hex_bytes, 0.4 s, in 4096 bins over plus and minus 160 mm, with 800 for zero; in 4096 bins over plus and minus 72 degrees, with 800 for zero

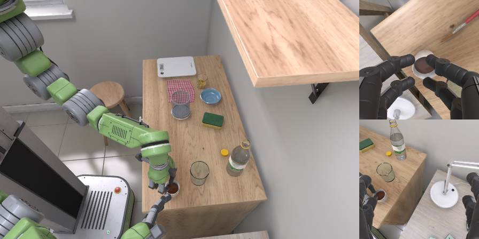R 1 530 92, 64 63 44, 58 -2 -81, 126, tips 18 -74 147, 18 74 147, -18 74 147, -18 -74 147. L -58 757 288, 4 100 -4, 46 2 89, 14, tips 19 16 146, 18 -14 145, -18 -13 146, -18 14 146. Camera 852, 0 80 60, 100 0 0

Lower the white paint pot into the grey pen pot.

8008008008008008000008008008008008008008008008008008008007D778786680A80781EDAA800800800800800800800800800800800800
